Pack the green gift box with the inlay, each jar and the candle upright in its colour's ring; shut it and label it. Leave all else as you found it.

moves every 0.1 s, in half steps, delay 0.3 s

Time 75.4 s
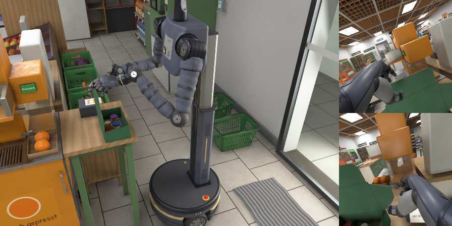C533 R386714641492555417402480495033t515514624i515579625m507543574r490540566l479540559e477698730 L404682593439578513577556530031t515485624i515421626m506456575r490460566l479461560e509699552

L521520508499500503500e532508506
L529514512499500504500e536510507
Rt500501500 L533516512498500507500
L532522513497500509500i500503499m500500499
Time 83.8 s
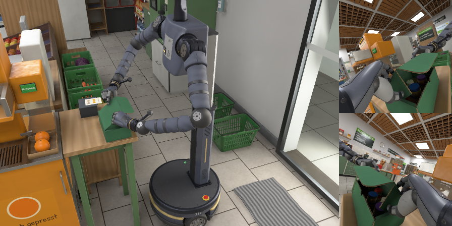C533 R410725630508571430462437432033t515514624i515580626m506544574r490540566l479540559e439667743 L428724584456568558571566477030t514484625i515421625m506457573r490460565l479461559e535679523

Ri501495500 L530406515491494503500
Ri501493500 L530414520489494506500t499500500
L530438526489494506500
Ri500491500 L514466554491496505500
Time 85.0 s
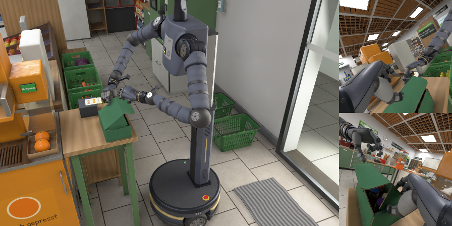C533 R410725631512576436462444427034t515514624i515581625m506544574r490540566l479540559e437664743 L433702615448572545570567474033t515486625i515420625m506457575r490460566l479461560e527686529

R483496499506498500500 L490530516
R457498491513496500500 L496522506
R431506481521494499500i500497499 L496514499
R417522477527492499500i500502500 L495510497
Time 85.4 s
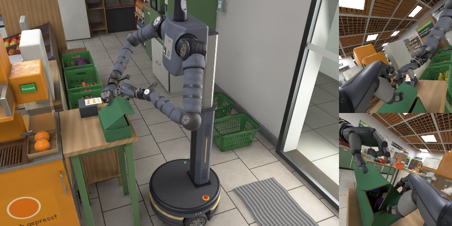C533 R409725631512577437463445425032t515513624i515577626m506544574r490540566l479540559e435662742 L429708627447572544569567473033t515486625i515420625m506457575r490460566l479461560e523693538

R420542476530492501500i499506500 L492510496500498500500t500501500
R449552479528492501500i499506500 L492512496501496504500
R482554485523494501500 L492512494502494506500
R507538496515496501500i500502500 L489514493502494506500
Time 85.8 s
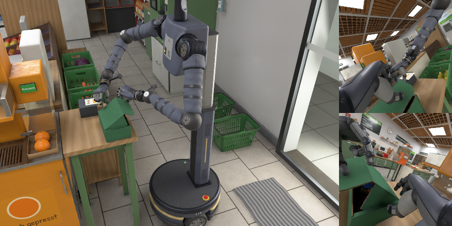C533 R395729628515586450466457416031t515513624i516575625m506544574r490540566l479540559e420653728 L429711627447572545570567474033t515486625i515420625m506457575r490460566l479461560e524694539

R516516503 L485518492500494506500
R514502504 L480520492t497500500
L476518491
L472512490499504498500
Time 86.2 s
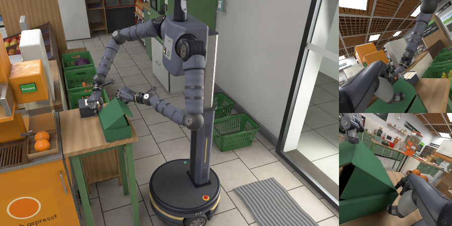C533 R392738626516592464470469410033t515513624i515580625m506544574r490540566l479540559e416652720 L426713626443570543568569477034t517487625i515420625m506457575r490460566l479461560e528698544

L472510490500508494500t497500499
L474508492499512490500t496500499
Ri501498500 L477504495498514486500t495499499
L484504495498512488500
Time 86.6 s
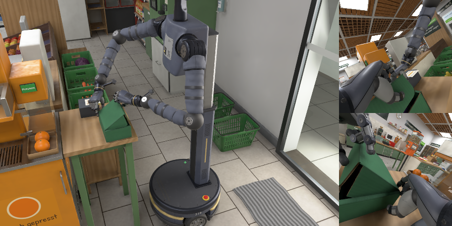C533 R393738627516592464470469410034t515513624i515581625m506544574r490540566l479540559e417652721 L422716624444570543568569476034t517487625i515420625m506457575r490460566l479461560e523697543

Lt495498500
L497502497499502498500
Lt494498500
hold
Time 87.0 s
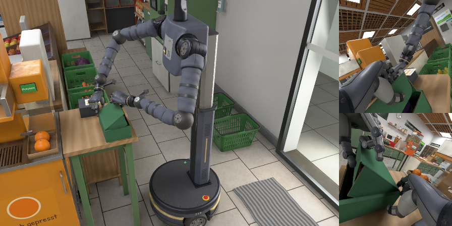C533 R393738626516592464470469410034t515513624i515581625m506544574r490540566l479540559e417652721 L418717624454575547572563470034t517487624i515420625m506457575r490460566l479461560e512690535

Ri501497501
Lt494499500
hold
Ri501496500 L496506499501504496500t494501500i500498500
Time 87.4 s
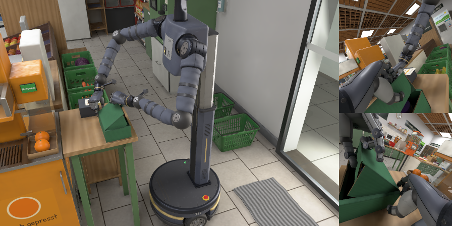C533 R393738626516592464470469410034t515513624i515581625m506544574r490540566l479540559e417652721 L418717624454575548572563470034t516487624i515420625m506457575r490460566l479461560e512690535

L491512499501514485500
L489518497503522476500t495501500i500499500
L488522496504524473500t496501500
Ri502496499 L492524494504520473500
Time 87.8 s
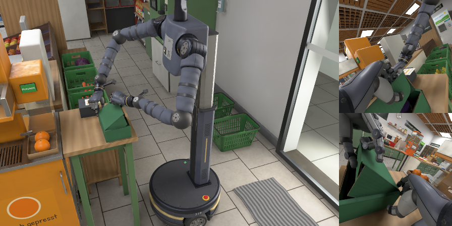C533 R393738626516592464470469410034t515513624i515581626m506544574r490540566l479540559e417652721 L418718624460577550573560467035t514488624i515418625m506457575r490460566l479461560e507686532

L498522494503514478500
L503520497499508484500t497499500
L506522500496502487500t499496500i500504500
L507520502493496485500t500488499i501512499m500500499r500500498l500500498
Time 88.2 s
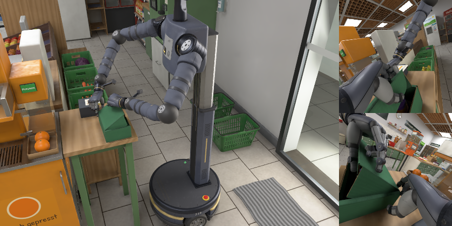C533 R393738626516592464470469410034t515513624i515580625m506544574r490540566l479540559e417652721 L418722624480580556577548459038t514490625i515418625m506456574r490460566l479461560e492672526

R502500499 L510520505492488482500t501477497i502523497m500500497r500500497
R498494501 L511518507489480480500t500480498i502521498r500500497l501500497
R493478504 L511514509492472482500t498488498i501516498m500500497r500500497e504520513
R489460512499502503500 L511512509494468481500t496493499m500500497r500500497l501499497e509530520
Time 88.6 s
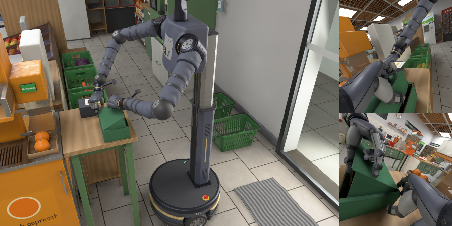C533 R393738626516592464470470410034t515513624i515580625m506544574r490540566l479540559e417652721 L419725624486583555582541459036t516488625i515418625m506456573r490460565l479461559e490671527

R486448521494506508500 L512512511494466483500t497500500i500507500m500500497r500500497e513538527
R487450530488510514500i499501500 L513516513494466483500t499498500i499505500m500500497r500499498l500499498
R492460532481516519500i499503500 L511520513497466484500t500494499i500507499m500500497r500499498l500499498
R497474535480520521500 L508522512497468484500t501501500i499500500
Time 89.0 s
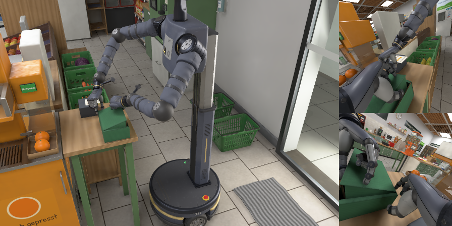C533 R391733628514592463469468410032t515513624i516577625m506544574r490540566l479540559e417647725 L421727626486586548593529476027t516481624i516424625m506456569r490460561l479460555e492677531

R499478536480522523500 L508524510499472485500t500504500i500498500r499499499
R502480533480522523500 L507524508500478487500m500500504r499500503l500501503
R503484528480522521500e590572544 L506520504499486492500t500507500i500493500m500500506r500501504
R505486528481522519500e592572531 Li500493500m500500506
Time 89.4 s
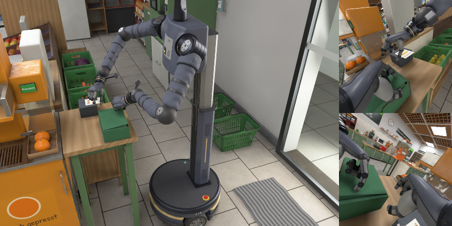C533 R389725634496587451465453419033t515513624i516580625m506544574r490540566l479540559e431657741 L422730628484589542598518499024t515480624i515425625m506456566r491459559l479459553e495686538

R505488528481524519500e602576521 L501492502499498498500i499493500m500500505r500500502l500500502
R507492529481526519500e612582507 L497468499r500500502l500500502
R509496528480528517500e620584492 L492446482497508505500i500499500r500500502
R512498530482530516500e625580478 L488440456492516515500i500502500r500500502l500500502
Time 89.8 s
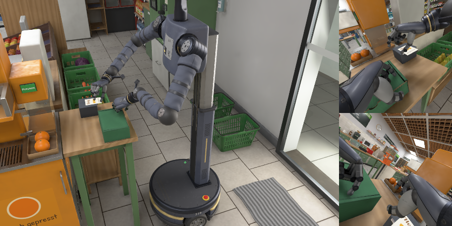C533 R389720640475577442461437433034t515513624i516580625m506544574r490540566l479540559e450671748 L423732629484590541599515507034t515487624i516420625m506456572r490460563l479460556e495688541

R514500531482534516500e627574464 L486446439492522520500
R516506530483534514500e623566451 L485456435490524522500
R514514531487536513500e619558438 L481468437489524523500i500501500l501501501
R513520532489536512500e611550428 L481476441489522525500
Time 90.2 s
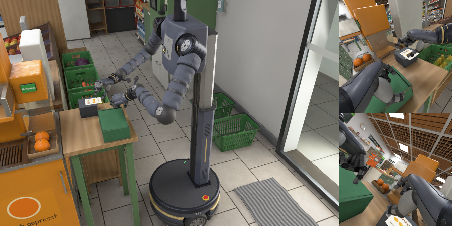C533 R390718647454565440458424450034t515513624i516580625m506544574r490540566l479540559e476687745 L421722623481590539598521499036t515488624i515417625m506456574r490460565l478460559e494679531

R513528534490538509500 L483482440489522525500
R513536532494538506500 L486488439489522525500
R511544528499538504500 L488494437489520525500
R510550524503536503500 L489498434487518525500
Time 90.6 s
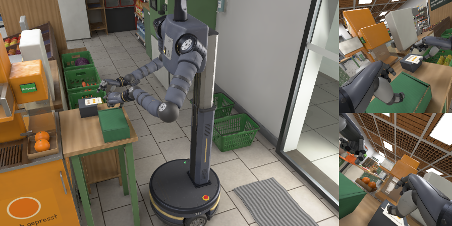C533 R392721655434555449455416469034t515513624i516580625m506544574r490540566l479540559e499698730 L417715610472589536591537481036t515488624i515418625m506456574r490460566l479461560e499669521

R506544519504528501500 L491500434487518525500
R504532511504518501500 L492504437489516525500
R502516506502510499500 L495504453492512520500
R499506503500504500500 L496502470494508513500
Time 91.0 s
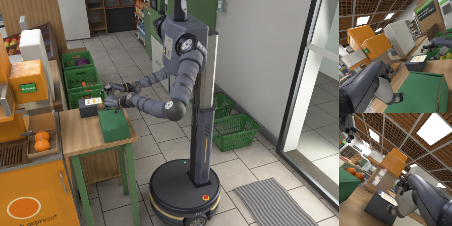C533 R395731661421553468451415482034t515513624i516580625m506544574r490540566l479540559e513702712 L413714596460586533579550464036t515488624i515418625m506456574r490460566l479461560e506665515

L499498484496504506500
L500500494
hold
L498500501500500500500
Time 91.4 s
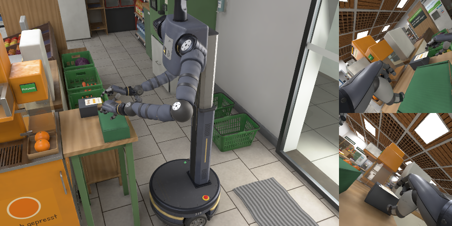C533 R395734663419553474450415484034t515513624i516580625m506544574r490540566l479540559e514703708 L412714587453582532569557455036t515488624i515418625m506456574r490460566l479461560e512665514

Rt500503500i500498500
R497500499t500505500i500495500 L500500500
R492500496t500505500
R488500496t500504500i500496500
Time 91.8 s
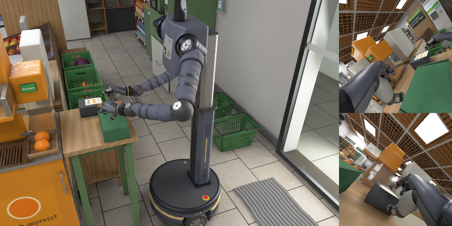C533 R395734663419553474450415484034t515513624i516580625m506544574r490540566l479540559e514703708 L412714586452582532568557455036t515488624i515418625m506456574r490460566l479461560e511665514

R488500496t500504500i500496500
R489500497
R489498497t500503500i500497500
R489498497t499503500i499496500
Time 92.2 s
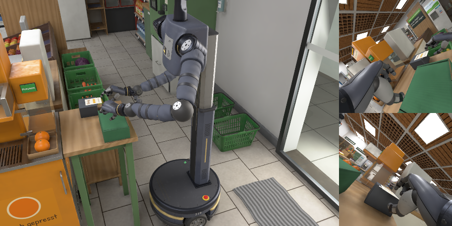C533 R393734662419553474450415484025t515519624i516575625m506544574r490540566l479540559e512704708 L412714586452582532568557455036t515488624i515418625m506456574r490460566l479461560e511665514

R491500497t499503500
R491500497t500504500i500496500
R490500495t500504500i500496500
R491500497t500504500i500496500
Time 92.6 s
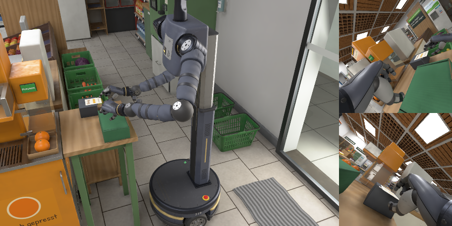C533 R390734661419553474450415484020t515523624i515571625m506544574r490540566l479540559e510704707 L412714586452582532568557455036t515488624i515418625m506456574r490460566l479461560e511665514

R491500497t500504500i500496500
R491500499t500504500i500496500
R493500498t500504500i500496500
R495498497t500504500i500496500
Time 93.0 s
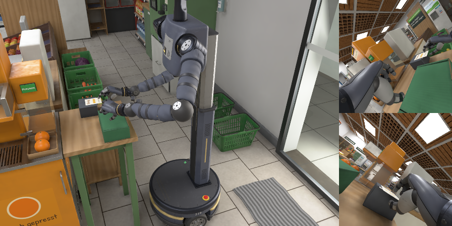C533 R388734661419553474450415484013t515527624i515566625m506543574r490540566l479540559e508705706 L412714586452582532568557455036t515488624i515418625m506456574r490460566l479461560e511665514

R495498497t500504500i500496500
R495500497t500504500i500495500
Rt500504500i500495500
Rt500504500i501495500
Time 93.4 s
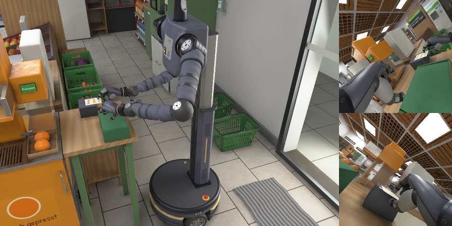C533 R387734660419553474450415484006t515532624i516562625m506544574r490540566l479540559e507705706 L412714586453582532568557455036t515488624i515418625m506456574r490460566l479461560e511665514

Rt500504500i501495500
Rt500504500i501495500
Rt500504500i500495500
R501492502499500503500t500505500i500500499
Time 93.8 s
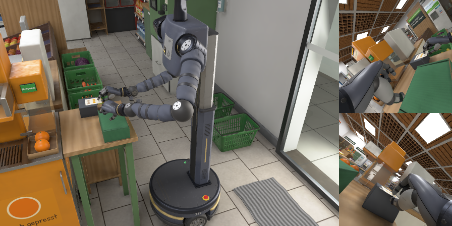C533 R386734660419553474450415484000t515537624i516556626m506544574r490540566l479540559e507705706 L412714586453582532568557455036t515488624i515418625m506456574r490460566l479461560e511665514

R503480501498500507500t500503499i500495498
R507460502496500514500t500507497i501492497m500500498r500500499l500500499
R511444503494498521500t501511495i502490496m501500497r500500497l500500497
R517442494492498521500t501514495m501500497
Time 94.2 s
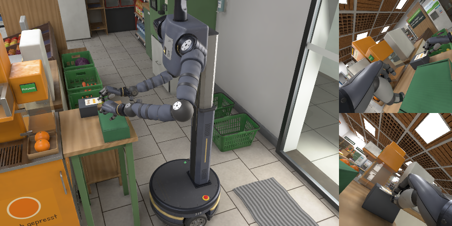C533 R386732660418552474451414485000t515539625i516553626m506544574r490540566l479540559e507705706 L412714586452582532568557455036t515488624i515418625m506456574r490460566l479461560e511665514

R522450484494498519500t502514495i501494497m500500497r500500497l501500497
R531464460495500516500m500500497r500500497
R544480435496500512500t502513496m500500497l501501498
R553492417497500509500m500500497r500500497l500500498
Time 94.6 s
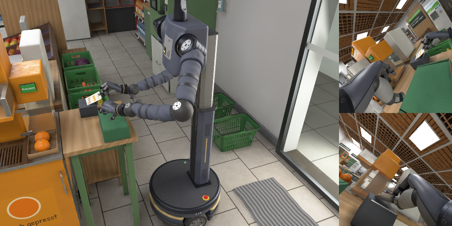C533 R389721659413539471463408488000t515538624i517548625m507544571r490540563l479540557e510704707 L412714587452582532568557455036t515488624i515418625m506456574r490460566l479461560e511665514

R557498410496498508500e523498461
R559500409496498508500m500500497r500501497l500500498e510500478
R559502411498500507500e500500487 L501500502
R557502412498500507500i501495498m500500497l500501498e493502485
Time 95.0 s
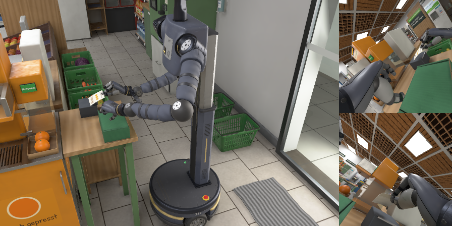C533 R398717645410530470471405490000t515538625i517548625m506544567r490540560l479540554e516704697 L412714586453582532568557455036t515488624i515418625m506456574r490460566l479461560e511665514

R557502410498498507500e486506483
R555502412498498507500m500501498r499501499l500501499e480508483
R555502417497498505500e474508483
R542502436499500504500e472508486
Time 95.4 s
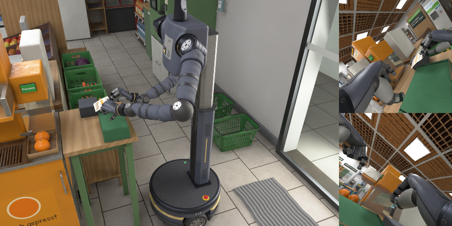C533 R411717626408525469476403492000t515538625i517548625m506544564r490541557l479541552e515704694 L412714587453582532568557455036t515488624i515418625m506456574r490460566l479461560e511665514

R526500458499500503500r500501499e476506491
R514500479e484504497
R504500492500498500500e494502500
hold
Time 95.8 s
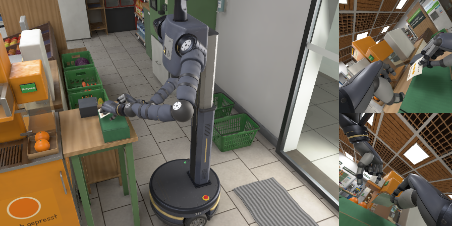C533 R421717610407521469480402493000t515538625i517548625m506545563r490542557l478541551e510706691 L412714586452582532568557455036t515488624i515418625m506456574r490460566l479461560e511665514

Rt503513495r500501500
hold
Re481504513
Re458508526
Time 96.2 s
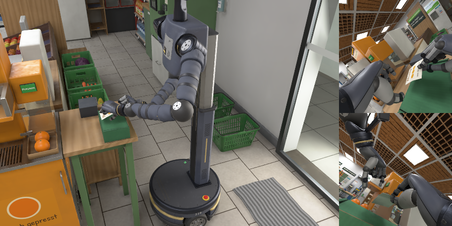C533 R422717608407521469480402493000t515538625i517548625m506545563r490542556l478541551e509706691 L412714587452582532568557455036t515488624i515418625m506456574r490460566l479461560e511665514

Re443510531
Re437508531
R500500500e433504528
Re432502522
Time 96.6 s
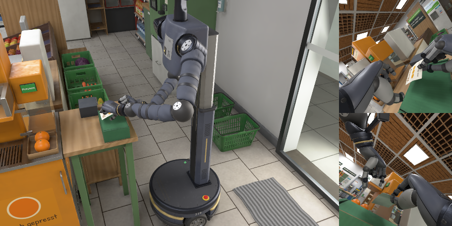C533 R422717608407521468480402493000t515538624i517548625m506545563r490543556l478541551e502707695 L412714586452582532568557455036t515488624i515418625m506456574r490460566l479461560e512665514

Re430498519
Re428496513
Re429494509
Re428490505
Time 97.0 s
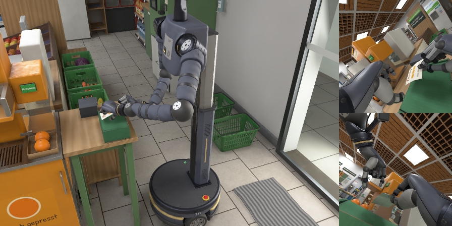C533 R422717608407521468480402493000t515538624i517548625m506545563r490543556l478541551e487708700 L412714587452582532568557455036t515488624i515418625m506456574r490460566l479461560e512665514

R500500500497504499500t504514495i501496498e441490492 L494500508t499498500i500502500
R499502498491516497500e473498469 L480502528500504500500t500487499i501513499m500500498r500500499l500500498
R501504496488522496500 L470506544500506500500t500497500i500503500m500501500r500500501l500500499
R501504496488522496500 L469510546500506500500m500500501
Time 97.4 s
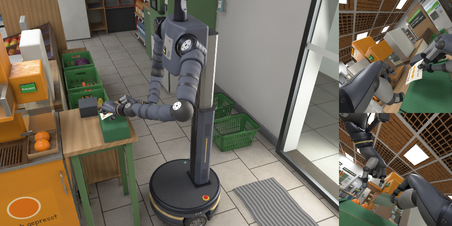C533 R422717608407521469480402494000t515538624i517548625m506545563r490543556l478541551e473706701 L412714587452582532568557455036t515488624i515418625m506456574r490460566l479461560e511665514

R499506498492516496500 L473516545500504500500m500500501r500500501l500500501
R500508500496508499500 L478518543
R501512502 L485522543500502500500
R501514502 L488530540
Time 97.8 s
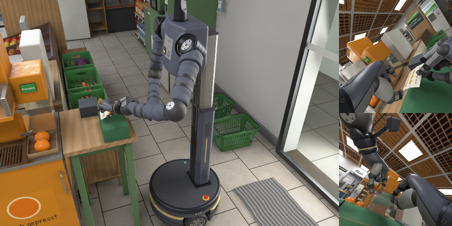C533 R422718608404521480477403504000t515538624i518549625m506545563r490543556l478541551e475707692 L406716595454582533567557452029t515483624i515422625m506457574r490460566l479461559e501668519

R500514500 L492534532
Rt504515494 L496532520
Rt503514495 L499526511
L504522505
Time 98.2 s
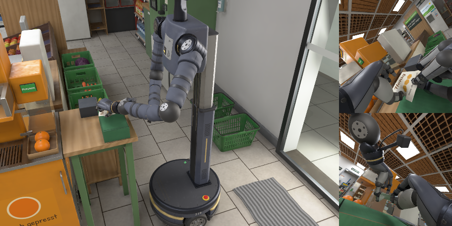C533 R421721608404521482478403506000t515539624i518549625m506545563r490543556l478541551e476707691 L403722604454582534566557451031t515485624i515422625m506457574r490460566l479461560e497674525

L503514501
L501510502
Lt500503501
hold
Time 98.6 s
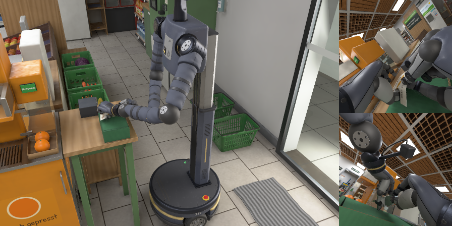C533 R422721608404521482478403506000t516539624i518549625m506545563r490543556l478541551e476707691 L403726606454582534566557451029t515483624i515422625m506457574r490460566l479461560e498678528

L498508501t501505501
L498508501
Lt501506501
Lt501507501
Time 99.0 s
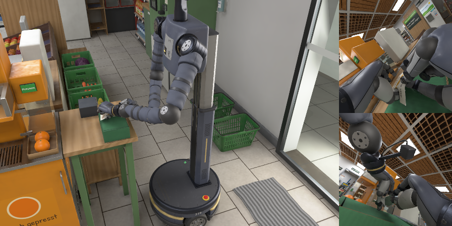C533 R422721608404521482478403506000t516539624i518549625m506545563r490543556l478541551e476707691 L403727606454582534566557451028t514482624i515422625m506457574r490460566l479461560e498678528

hold
Lt501508501
R496502501 Lt501509501
hold
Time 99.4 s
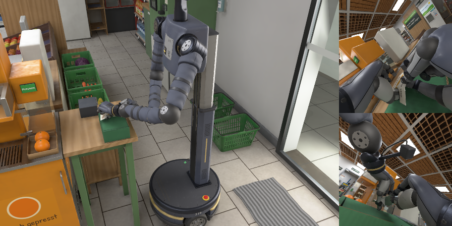C533 R422721608404521482478403506000t516539624i518549625m506545563r490543556l478541551e476707691 L403727606454582534566557451028t515482624i515422625m506457574r490460566l479461560e498678528

Lt501509501
R497500499 Lt501510501
hold
L499504498
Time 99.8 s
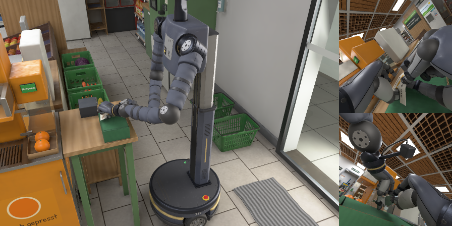C533 R422721608404521482478403506000t516539624i518549625m506545563r490543556l478541551e476707691 L403726606454582534566557451028t515482624i515422625m506457574r490460566l479461560e498677528

L501498496t502511500
L505494484
L512492471
L516490459t499506499
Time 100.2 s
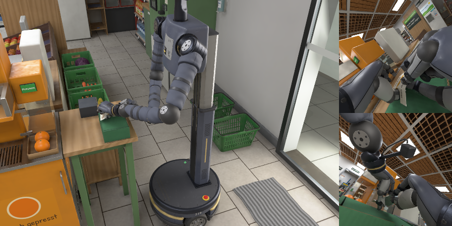C533 R421721608404521482478403506000t516539624i518549625m506545563r490543556l478541551e476707691 L403726606454582534566557451030t515484625i515422625m506457574r490460566l479461560e498677527

L517486450t499502499
L518476446t499494500
L520466447t499492500
L520464453
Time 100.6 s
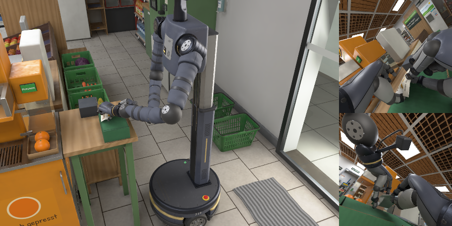C533 R421721608404521482478403506000t516539624i518549625m506545563r490543556l478541551e476707691 L405724599454582534566557451039t516493624i515422625m506457574r490460566l479461560e502674522

L517464463
L511472477
L504482488
L501492496
